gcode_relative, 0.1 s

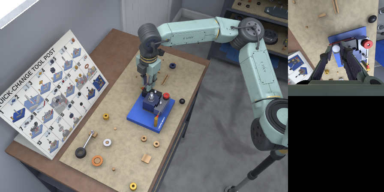R 716 -34 112, 0 0 -100, -97 23 0, 23. Base. Camera 421 551 906, 28 -53 -80, -87 -48 1

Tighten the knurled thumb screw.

G91 G1 X0.0 Y0.0 Z0.0 A-0.1 B0.1 C-3.4 S32.9
